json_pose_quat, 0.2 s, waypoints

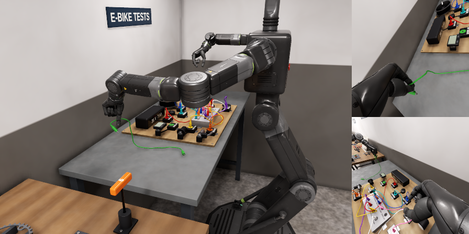R 429 -399 1114, -29 50 -82, 86 50 0, 12, tips 15 28 124, 15 66 125, 6 43 74, -10 40 66, -21 39 59. L 548 397 1000, 0 0 -100, -77 64 1, 0, tips 11 -43 125, 17 -50 125, 7 -45 63, -10 -43 56, -22 -42 51. Base. Camera -79 1299 1421, 35 -87 -35, -93 -37 -2
{"right": {"position": [0.429, -0.399, 1.114], "rotation": [0.260, -0.474, -0.827, -0.151], "gripper": 0.012, "thumb": [0.015, 0.028, 0.124], "index": [0.015, 0.066, 0.125], "middle": [0.006, 0.043, 0.074], "ring": [-0.010, 0.040, 0.066], "little": [-0.021, 0.039, 0.059]}, "left": {"position": [0.548, 0.397, 1.000], "rotation": [0.001, 0.424, -0.906, -0.003], "gripper": 0.000, "thumb": [0.011, -0.043, 0.125], "index": [0.017, -0.050, 0.125], "middle": [0.007, -0.045, 0.063], "ring": [-0.010, -0.043, 0.056], "little": [-0.022, -0.042, 0.051]}, "base": [0.000, 0.000, 0.000]}

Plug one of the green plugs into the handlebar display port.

{"right": {"thumb": [0.015, 0.027, 0.124], "index": [0.015, 0.067, 0.125], "little": [-0.021, 0.040, 0.059]}, "left": {"position": [0.552, 0.416, 0.994], "rotation": [0.001, 0.438, -0.899, -0.004], "thumb": [0.017, -0.066, 0.116], "index": [0.021, -0.029, 0.115], "ring": [-0.010, -0.042, 0.056], "little": [-0.021, -0.041, 0.052]}}
